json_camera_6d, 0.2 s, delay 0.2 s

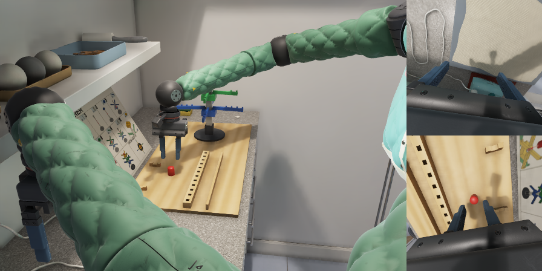R -110 66 1260, -1 96 27, -99 -5 16, 40. L -243 162 640, 2 92 40, -14 40 -91, 110. Base. Camera 642, -2 -92 -40
{"right": {"position": [-0.110, 0.066, 1.260], "rotation": [-0.171, 0.261, -0.950, -0.985, -0.051, 0.164], "gripper": 0.040}, "left": {"position": [-0.243, 0.162, 0.640], "rotation": [0.991, 0.034, -0.133, -0.136, 0.396, -0.908], "gripper": 0.110}, "base": [0.000, 0.000, 0.000]}

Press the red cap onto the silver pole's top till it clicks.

{"right": {"position": [-0.110, 0.090, 1.266], "rotation": [-0.171, 0.261, -0.950, -0.985, -0.051, 0.163], "gripper": 0.040}, "left": {"position": [-0.243, 0.162, 0.640], "rotation": [0.991, 0.034, -0.133, -0.136, 0.396, -0.908], "gripper": 0.110}, "base": [0.000, 0.000, 0.000]}
